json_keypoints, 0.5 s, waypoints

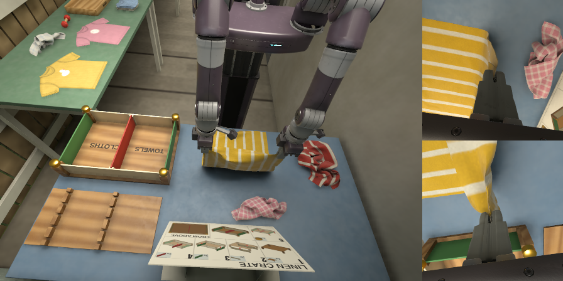R 494 -163 1009, -1 0 -100, 100 0 -1, 3. L 492 128 1010, 0 0 -100, 100 0 0, 2. Base. Camera 877 -158 1644, -56 2 -83, -6 100 6
{"right": {"points": [495.1, -163.9, 1129.4, 482.5, -163.5, 1009.6, 505.4, -163.4, 1009.3]}, "left": {"points": [492.5, 128.1, 1130.3, 503.2, 127.5, 1010.3, 480.8, 127.5, 1010.4]}, "base": [0.0, 0.0, 0.000]}

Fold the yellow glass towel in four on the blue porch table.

{"right": {"points": [443.4, -158.4, 1127.8, 429.4, -158.0, 1007.9, 455.3, -157.9, 1007.6]}, "left": {"points": [439.6, 133.5, 1129.6, 449.2, 132.9, 1009.6, 429.0, 133.0, 1009.6]}, "base": [0.0, -0.2, 0.000]}
